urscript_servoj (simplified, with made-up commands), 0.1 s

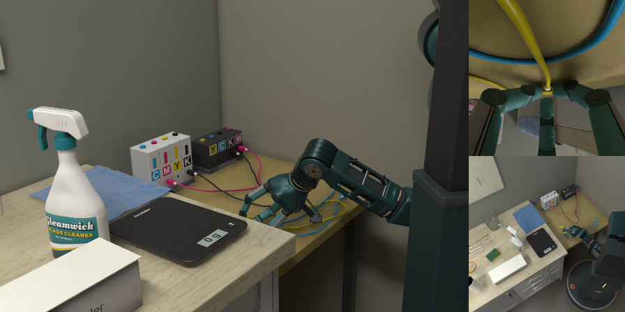R joints -74 -8 129 -31 -93 -61, 231 352 19, 14 73 -67, -79 49 37, 12, tips 0 -14 152, 14 8 152, -11 7 152. Torso joints 602. Base. Camera -862 482 607, 93 -9 -36, -11 -99 -3
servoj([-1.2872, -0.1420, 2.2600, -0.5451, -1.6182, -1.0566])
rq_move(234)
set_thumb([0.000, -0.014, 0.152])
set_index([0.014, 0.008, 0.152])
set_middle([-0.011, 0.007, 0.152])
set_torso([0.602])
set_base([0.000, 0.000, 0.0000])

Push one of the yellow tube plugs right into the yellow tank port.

servoj([-1.2866, -0.1414, 2.2588, -0.5440, -1.6206, -1.0584])
rq_move(255)
set_thumb([0.000, -0.005, 0.148])
set_index([0.002, 0.001, 0.145])
set_middle([-0.001, 0.001, 0.145])
